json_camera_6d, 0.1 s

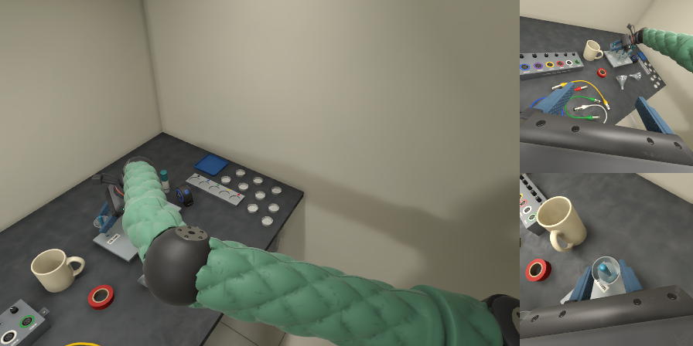R -480 153 934, -62 76 20, -51 -59 63, 44. L -370 334 412, -18 -16 97, 92 -38 11, 110. Camera 837, 8 -76 -64
{"right": {"position": [-0.480, 0.153, 0.934], "rotation": [-0.595, -0.288, -0.751, -0.510, -0.586, 0.629], "gripper": 0.044}, "left": {"position": [-0.370, 0.334, 0.412], "rotation": [-0.349, -0.912, -0.216, 0.919, -0.378, 0.110], "gripper": 0.110}}

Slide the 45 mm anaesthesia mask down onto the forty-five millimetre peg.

{"right": {"position": [-0.478, 0.129, 0.914], "rotation": [-0.595, -0.287, -0.751, -0.511, -0.587, 0.629], "gripper": 0.039}, "left": {"position": [-0.370, 0.334, 0.411], "rotation": [-0.348, -0.912, -0.216, 0.919, -0.377, 0.111], "gripper": 0.110}}
